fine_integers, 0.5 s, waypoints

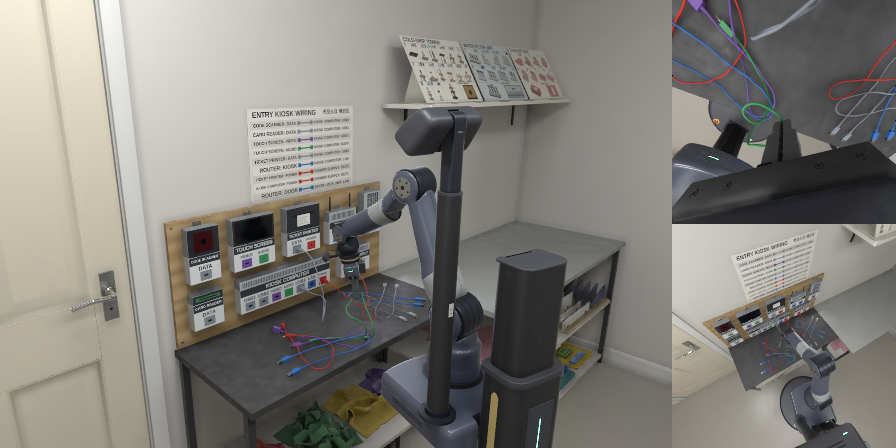R 468 66 154, -8 -15 -99, 85 -52 1, 3. Base. Camera -828 842 820, 85 -46 -27, -48 -88 0
46808,6556,15440,26587,14854,-2192,260,0,0,0

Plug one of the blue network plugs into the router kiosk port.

43119,13669,14992,29764,8272,-2561,0,0,2,1
